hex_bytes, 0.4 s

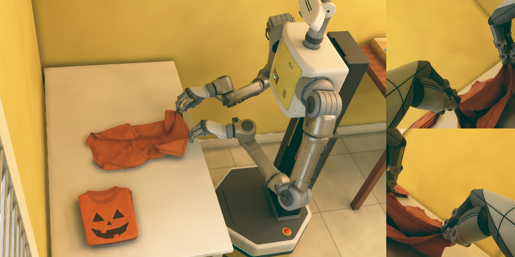R 123 1480 1502, -62 72 -31, -64 -69 -32, 0, tips 18 46 134, 26 52 135, 5 54 137, -11 52 131. L 175 1481 1350, -70 72 -4, 72 70 3, 0, tips 18 -49 135, 27 -56 136, 8 -49 134, -11 -51 132. Base. Camera 2365, 9 72 68, 99 -12 0

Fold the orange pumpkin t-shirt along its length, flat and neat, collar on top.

85E4B882D7017DA81EFFF80080080080080080080080080080080080088BB2783D8F780180AFFF800800800800800800800800800800800800800800800
